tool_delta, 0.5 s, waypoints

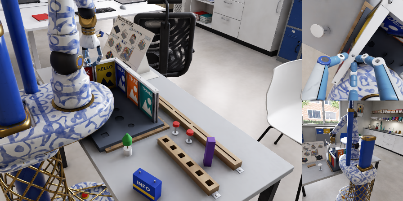R -272 545 1172, -4 100 4, 54 6 -84, 18, tips 0 -21 146, 11 10 144, -11 10 144. Base. Camera 735, 1 54 84, 100 -2 0

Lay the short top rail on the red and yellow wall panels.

R500500504500500500485t500511496i496494497m505493497 B500500500
